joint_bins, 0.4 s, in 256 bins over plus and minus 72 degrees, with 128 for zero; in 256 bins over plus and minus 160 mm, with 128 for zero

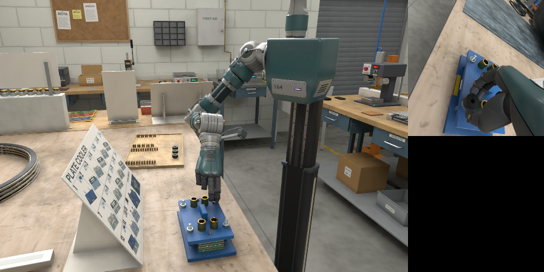R joints 26 34 -49 115 33 -67 15, 462 -6 89, 2 2 -100, 74 67 3, 26, tips 15 29 124, 24 71 125, 6 68 125, -10 40 62, -21 40 56. Torso joints 873. Base. Camera 1042 529 545, -67 -67 -32, -71 71 0

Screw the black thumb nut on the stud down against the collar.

151 128 116 101 198 124 30 69 128 127 128 128 126 128 128 128 128 128 128 128 128 128 128 129 128 128 128
